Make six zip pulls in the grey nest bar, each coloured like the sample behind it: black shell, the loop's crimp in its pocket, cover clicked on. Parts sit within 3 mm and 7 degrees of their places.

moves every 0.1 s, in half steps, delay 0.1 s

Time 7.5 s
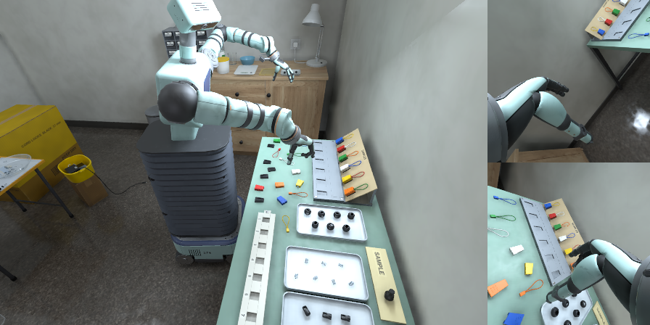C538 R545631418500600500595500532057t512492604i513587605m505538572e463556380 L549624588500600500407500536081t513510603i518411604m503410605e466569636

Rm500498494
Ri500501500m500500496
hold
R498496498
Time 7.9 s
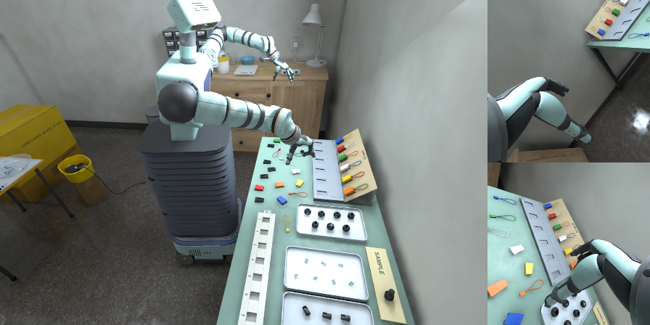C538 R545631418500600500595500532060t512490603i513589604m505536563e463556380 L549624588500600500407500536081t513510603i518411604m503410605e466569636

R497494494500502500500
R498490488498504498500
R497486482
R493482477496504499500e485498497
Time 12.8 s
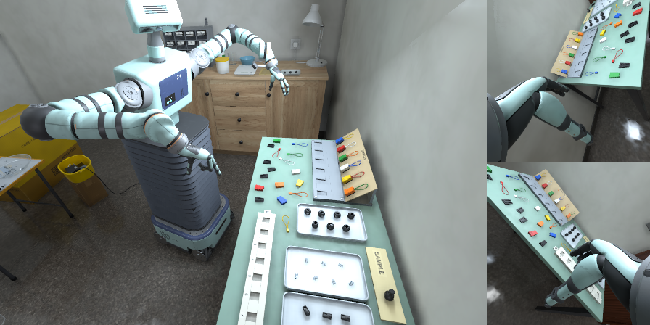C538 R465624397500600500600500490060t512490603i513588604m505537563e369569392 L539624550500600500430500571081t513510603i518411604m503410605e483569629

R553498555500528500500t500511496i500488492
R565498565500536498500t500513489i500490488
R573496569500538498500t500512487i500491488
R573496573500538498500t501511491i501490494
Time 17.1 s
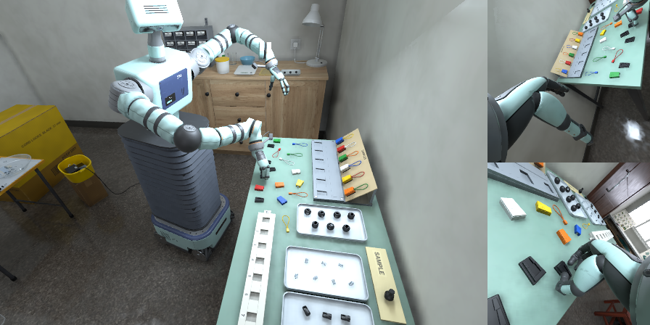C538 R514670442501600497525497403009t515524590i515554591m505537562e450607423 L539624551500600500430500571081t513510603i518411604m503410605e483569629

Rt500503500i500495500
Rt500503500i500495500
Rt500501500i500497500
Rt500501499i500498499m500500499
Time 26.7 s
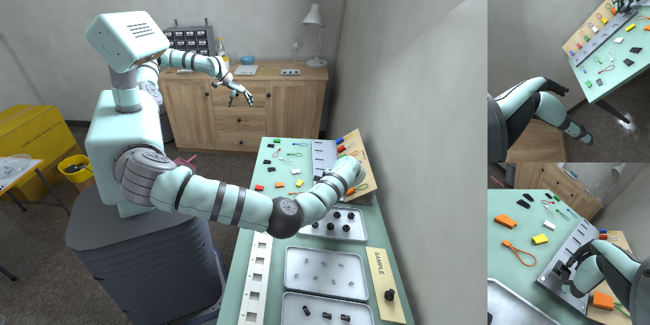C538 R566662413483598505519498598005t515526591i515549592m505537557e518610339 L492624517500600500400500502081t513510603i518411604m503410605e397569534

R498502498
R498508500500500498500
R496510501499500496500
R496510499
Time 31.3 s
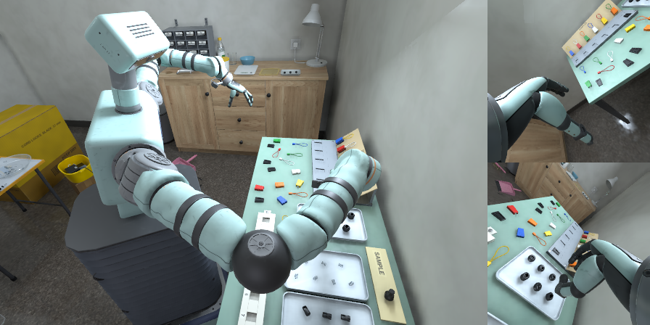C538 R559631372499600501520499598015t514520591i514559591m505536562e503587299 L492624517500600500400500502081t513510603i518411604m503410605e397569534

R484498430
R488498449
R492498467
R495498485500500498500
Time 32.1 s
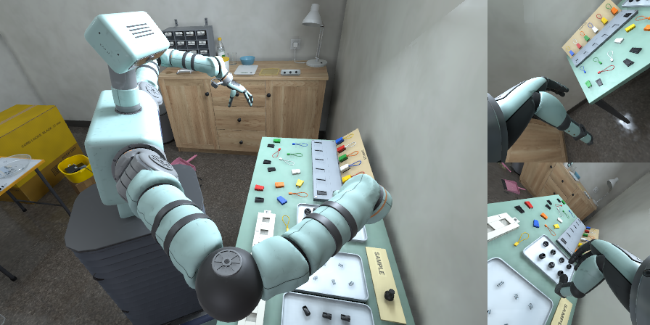C538 R556631354500600500519500598015t514520591i514559591m505536562e494582290 L492624517500600500400500502081t513510603i518411604m503410605e397569534

hold
Lm500501500
Li498500500m500513500
Li497500500m500540488
Li496500500m501546471
Li497500500m502535461
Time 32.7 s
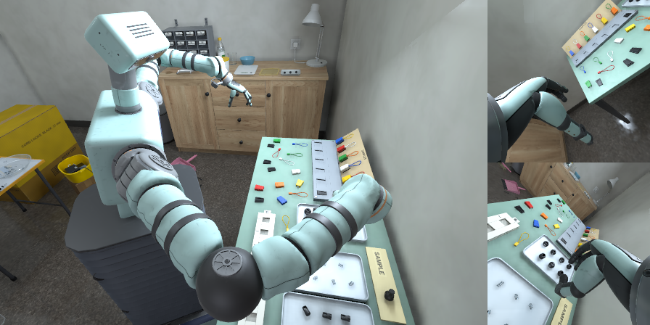C538 R556631354500600500519500598015t514520591i514559591m505536562e494582290 L492624517500600500400500502073t513510603i516411604m503439600e397569534

Lm502515469
Li499500500
hold
hold
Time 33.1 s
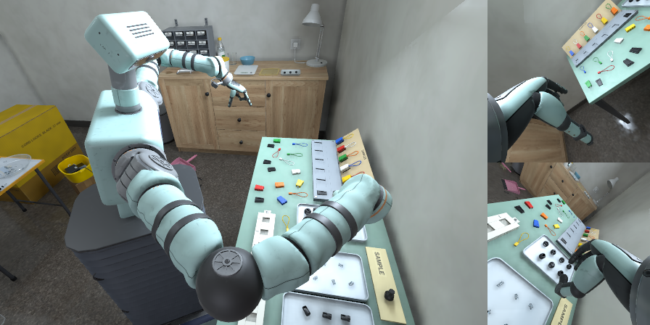C538 R556631354500600500519500598015t514520591i514559591m505536562e494582290 L492624517500600500400500502061t513510603i513411604m505463563e397569534

L511498492500492500500t500495501i500505501
L525498483500482500500t500491500i500511498
L538498476500474500500t500489495i500511495
L547498470500468498500t500487489i500511488
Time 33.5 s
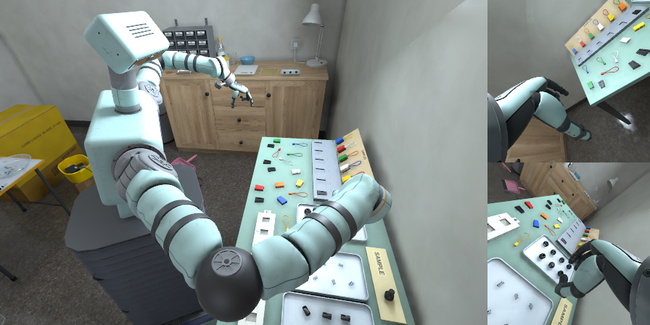C538 R556631354500600500519500598015t514520591i514559591m505536562e494582290 L496624515500600500400500493049t513504604i513421604m505463562e400573535

L552496465502464498500t500488488i500510489
L554496465502462498500t500489491i500510493
L554498465502462498500t501489495i501510497
L552504465500464498500t501491498i501508499
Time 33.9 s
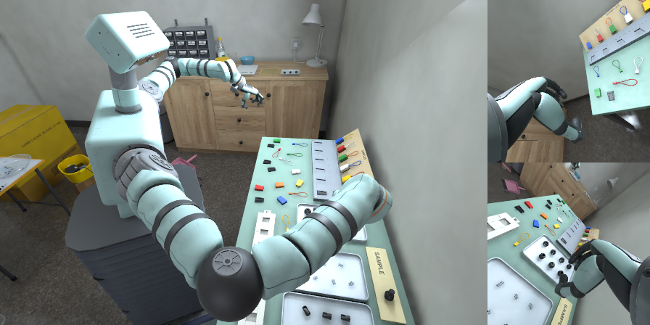C538 R556631354500600500519500598015t514520591i514559591m505536562e494582290 L508624508500600500406500466027t513488592i513434592m505463562e417583536

L551514468500464498500t501495499
L545524471502462498500t500499500
L536536475502462498500
L529548480500464498500t500499500
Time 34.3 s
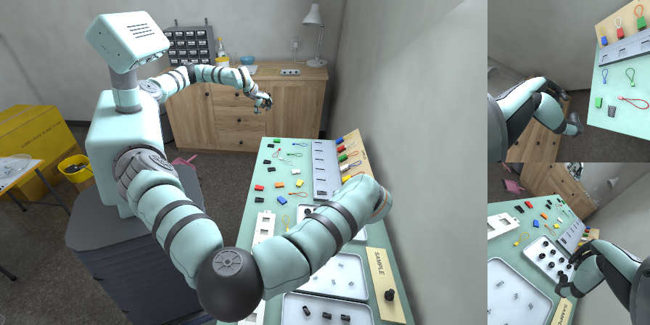C538 R556631354500600500519500598015t514520591i514559591m505536562e494582290 L519629501501600501419501441018t514482591i514440591m505463562e436589531

L518556488500464498500t500500499i500502500
R496496501 L507560495502464500500t500495499i501507498m500500498
L502562498502464500500t500499500i500502500m499500500
L498560498500464498500i500498500
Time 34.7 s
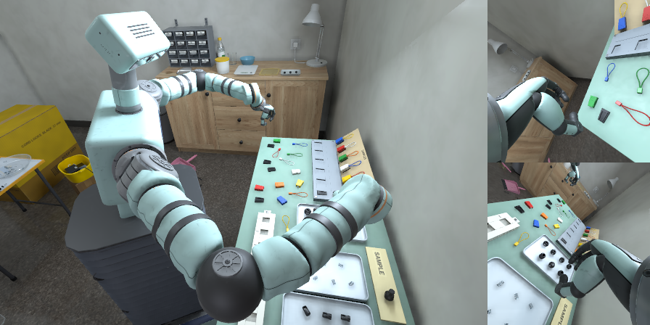C538 R556631354500600500519500598015t514520591i514559591m505536562e494582290 L523642498501600502438502421014t514480590i515444591m505463561e447595526

L496558499500464498500m500500501
L498554500502468500500
L498546500502474500500
L496536501500478498500
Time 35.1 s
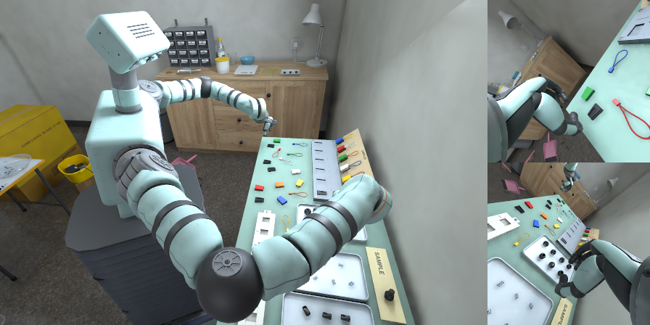C538 R556631354500600500519500598015t514520591i514559591m505536562e494582290 L523655498501600503460503408016t514480590i514441591m505463562e453602520

L496524501500484498500
L498516500500490500500
L498506500500494500500
hold
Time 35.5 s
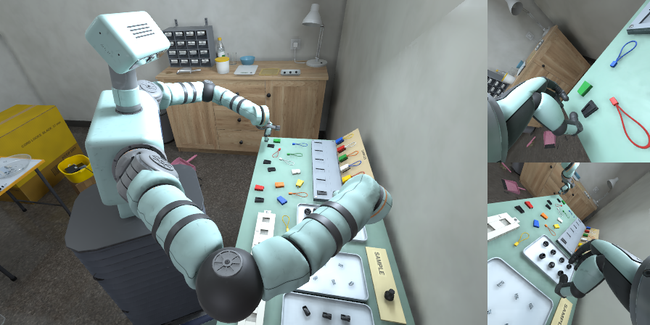C538 R556631354500600500519500598015t514520591i514559591m505536562e494582290 L523661498501600503471503404016t514480590i514441591m505463562e455605518

hold
hold
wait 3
L504512501
L513524502500502500500
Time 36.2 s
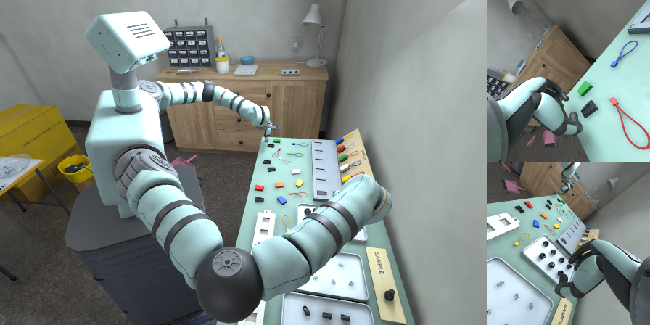C538 R556631354500600500519500598015t514520591i514559591m505536562e494582290 L523661498501600503471503404016t514480590i514441591m505463562e455605517

L513528502
L506526501
L502522500
L498518500
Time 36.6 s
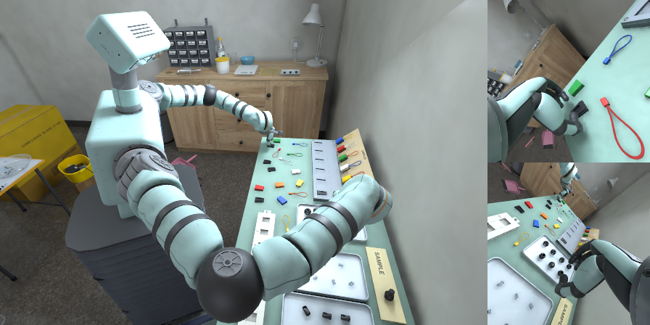C538 R556631354500600500519500598015t514520591i514559591m505536562e494582290 L526667498500600503470503405016t514480590i514441591m505463562e456609515

L496514501
L498508500
L498502500
hold
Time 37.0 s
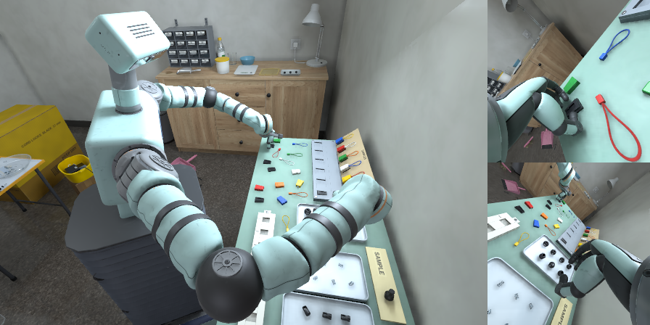C538 R556631354500600500519500598015t514520591i514559591m505536562e494582290 L526670498501600503470503405016t514480590i514441591m505463562e456611514

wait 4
L496498503
hold
hold
L498496500
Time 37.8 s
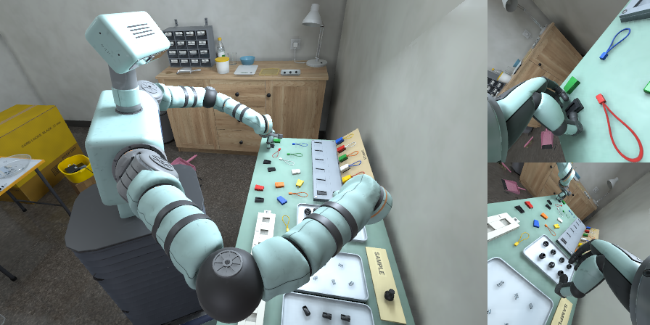C538 R556631354500600500519500598015t514520591i514559591m505536562e494582290 L526671498501600503470503405016t514480590i514441591m505463562e456611514

hold
Lt500495500i500504500
hold
Li500504500
Lt501498500i501504500
Li501504500
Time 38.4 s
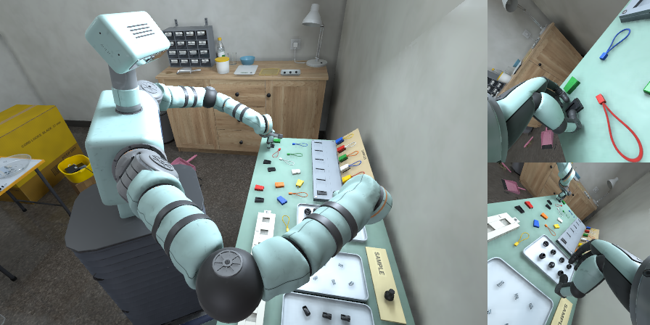C538 R556631354500600500519500598015t514520591i514559591m505536562e494582290 L526671498501600503470503405009t514476590i515445591m505463562e456611514

Lt500498500i500504500
Lt500498500i500504500
Lt500497500i500504500
Lt500501500i500501500
Lt500499499i500502499m500500499
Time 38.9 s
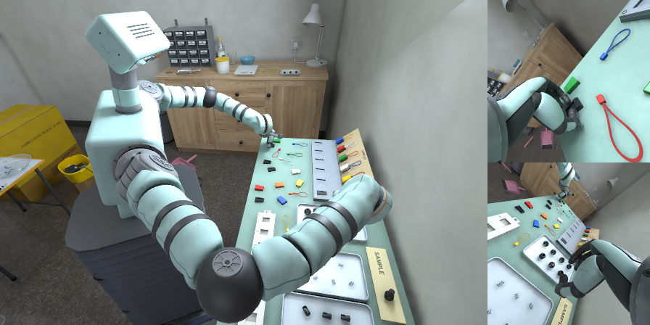C538 R556631354500600500519500598015t514520591i514559591m505536562e494582290 L526670498501600503470503405005t515474591i515449592m505463562e456611514

Lm500500497
Lt500497499i500503499
Lm500500497
Lm500500497
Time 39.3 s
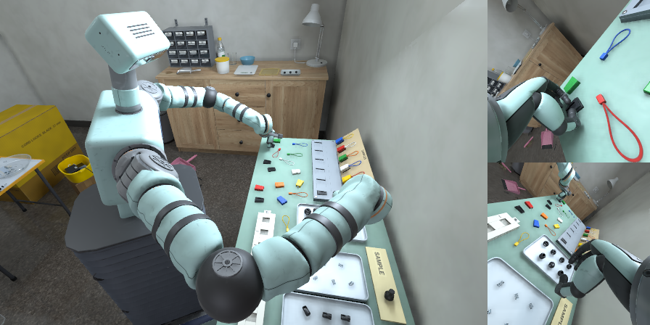C538 R556631354500600500519500598015t514520591i514559591m505536562e494582290 L526670498501600503470503405005t514474590i515450591m505463560e456611514

hold
L496484501
L496460501
L498448500500508500500
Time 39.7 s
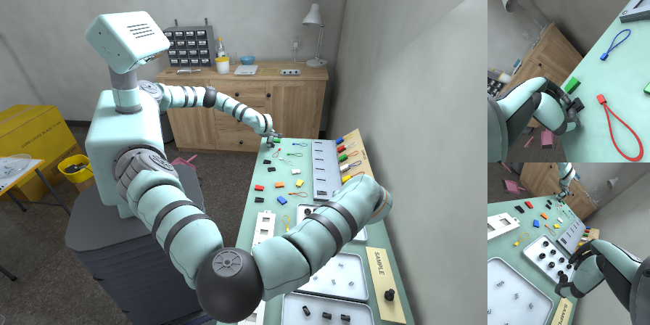C538 R556631354500600500519500598015t514520591i514559591m505536562e494582290 L526669498501600503470503405005t514474590i515450592m505463557e456610514

L498450500500520498500
L498460500498530498500
L496466503498534498500
L496470503499536496500
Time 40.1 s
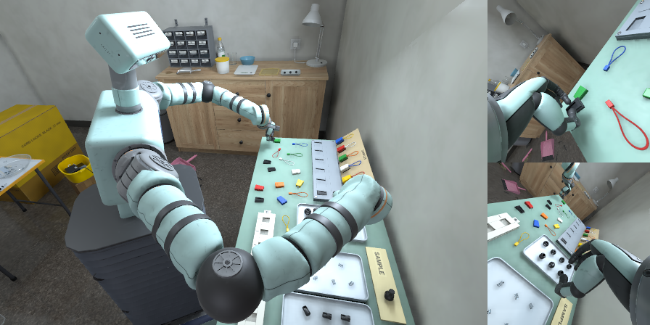C538 R556631354500600500519500598015t514520591i514559591m505536562e494582290 L526660498502600502458502409005t514474591i515450592m505463557e453605519

L498472502497538496500
L498470502498538498500
L496470503498536498500
L496472503497536496500e471478520
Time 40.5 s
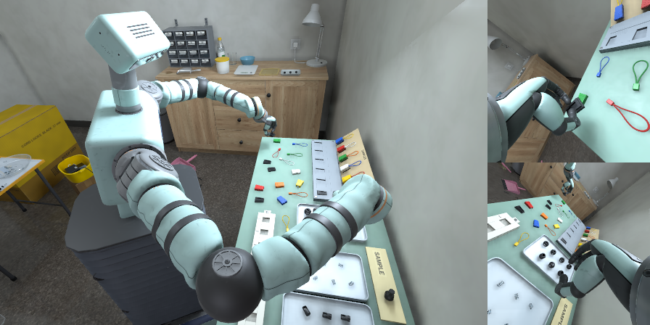C538 R556631354500600500519500598015t514520591i514559591m505536562e494582290 L526654499504600500434503425005t514474591i515450592m505463557e447602524

L494472503497538496500
L491472508498538498500
L490476512496536499500
L489478514496536499500
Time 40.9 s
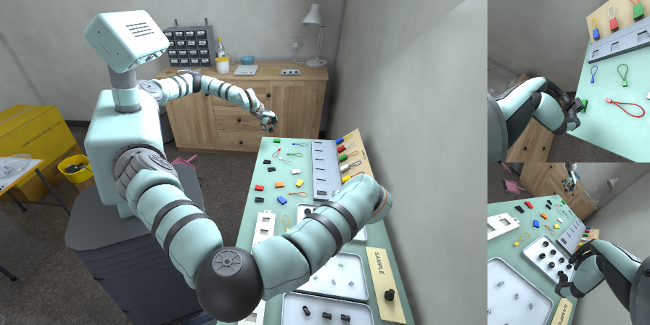C538 R556631354500600500519500598015t514520591i514559591m505536562e494582290 L525648499505600497415503447005t514474591i515450592m505463557e439597529

L485480517498538498500
L483482518498538498500
L483486520496536501500
L484490521496536501500
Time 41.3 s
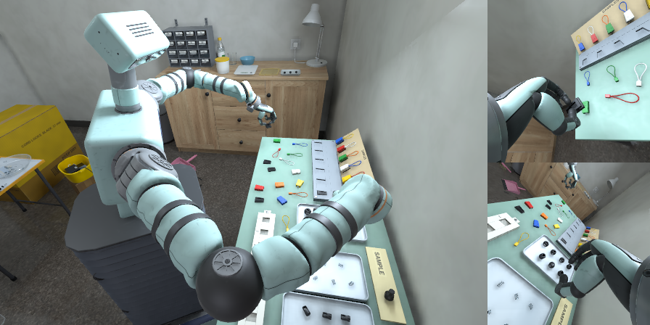C538 R556631354500600500519500598015t514520591i514559591m505536562e494582290 L522644503505600493404503473005t514474591i515450592m505463557e431593533

L482492522496538501500
L481494520498538500500
L482494522498538500500
L482494522496538501500
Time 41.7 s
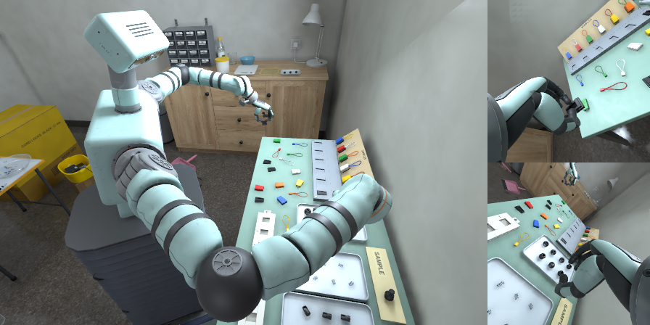C538 R556631354500600500519500598015t514520591i514559591m505536562e494582290 L519643507502599490400502500005t514474591i515450592m505463557e425590535

L483496520496538501500
L481498520498538500500
L481498520498538500500
L481498520498538500500
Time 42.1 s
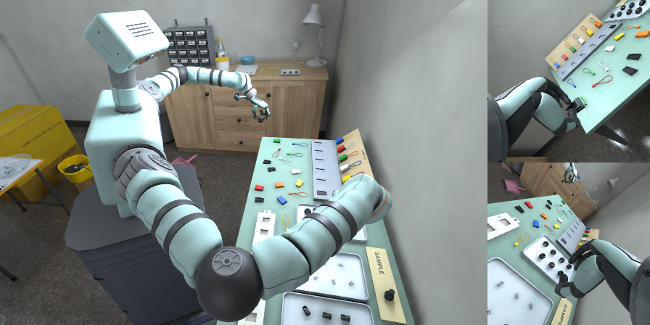C538 R556631354500600500519500598015t514520591i514559591m505536562e494582290 L515642512498599487404502529005t514474591i515450592m505463557e422591535

L483498520496538501500
L481498520496538503500
L482498522498538502500
L483498520498536502500
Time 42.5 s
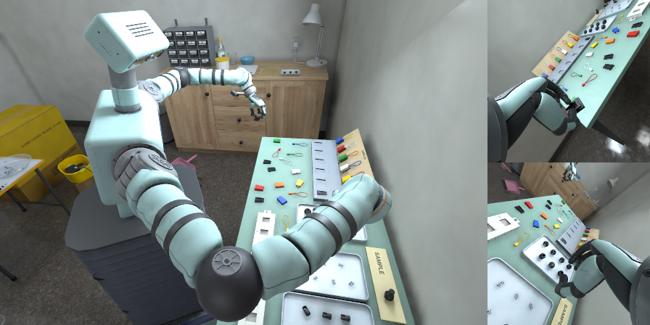C538 R556631354500600500519500598015t514520591i514559591m505536562e494582290 L512642516494599486416503555005t514474591i515450592m505463557e423594535

L485496517498534502500
L485496515498532502500
L486498513500526502500
L490498510500520502500
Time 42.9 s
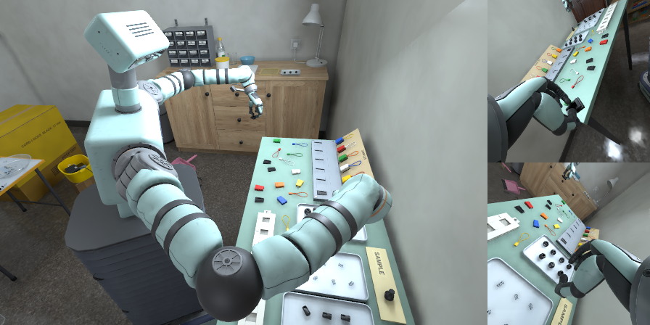C538 R556631354500600500519500598015t514520591i514559591m505536562e494582290 L508642520489598487434503575005t514474591i515450592m505463557e428596533

L491498508500514502500
L494496503500508502500
L496496501
Lt501497499
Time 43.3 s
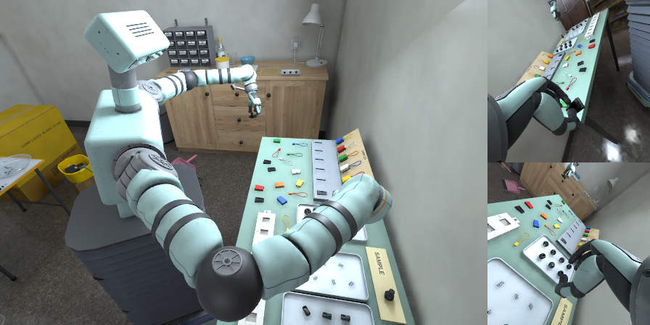C538 R556631354500600500519500598015t514520591i514559591m505536562e494582290 L507642522486598488443502582005t514474591i515450592m505463557e431596532

hold
hold
B500502497
B501506490
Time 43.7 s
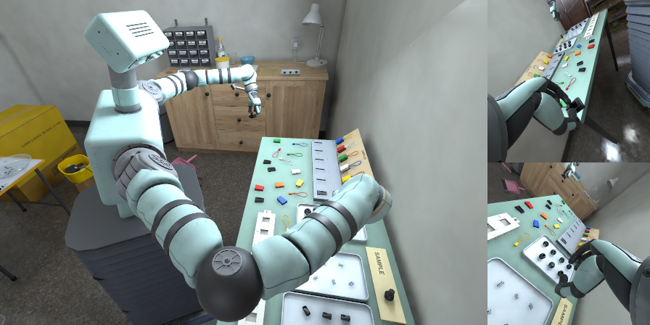C538 R556631354500600500519500598015t514520591i514559591m505536562e494582290 L507642522486598488443502582005t515474591i515450592m505463557e431596532

B502512478
B504519466
R497496505 B505525456
B506531447
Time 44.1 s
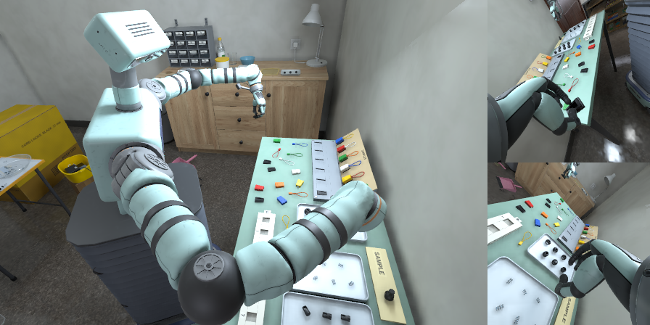C538 R552631349500600501525499597015t514520591i514559591m505536562e486582290 L514642520485598489448501585005t515474591i515450592m505463557e439596536

B507535439
B508538433
B509541428
B509543424
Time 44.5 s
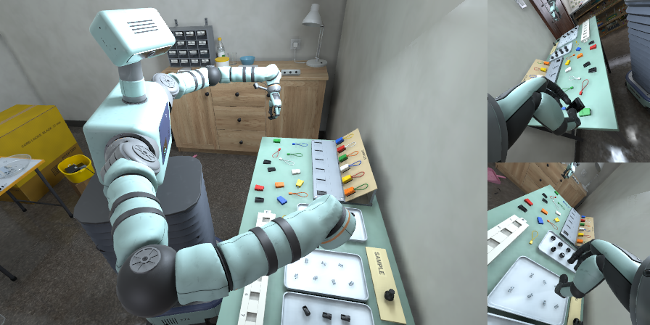C538 R539631340500600500542500591015t514520591i514559591m505536562e463582293 L533642515484598492464502593005t515474591i515450592m505463557e462596543

B510543423
B510543424
B509542426
B508539430
